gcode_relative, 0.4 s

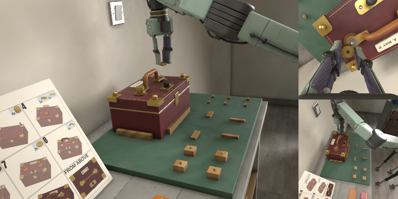R 786 -30 1021, -1 0 -100, 52 85 -1, 24. Camera 333 851 1223, 48 -81 -34, -87 -48 -8

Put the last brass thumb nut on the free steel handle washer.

G91 G1 X3.9 Y6.9 Z-18.3 A0.2 B-0.1 C2.9 S0.3
